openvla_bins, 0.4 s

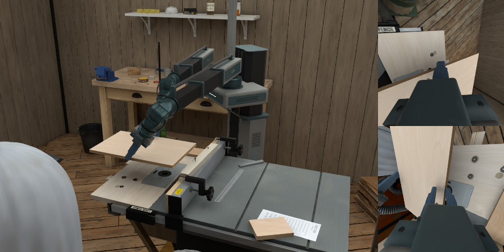R -151 38 1709, -21 95 -21, 32 27 91, 24. L -241 122 1497, -53 70 48, -76 -64 9, 0. Camera 799, 0 -93 -36

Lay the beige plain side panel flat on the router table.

129 151 141 133 129 126 64 127 152 134 125 126 128 5
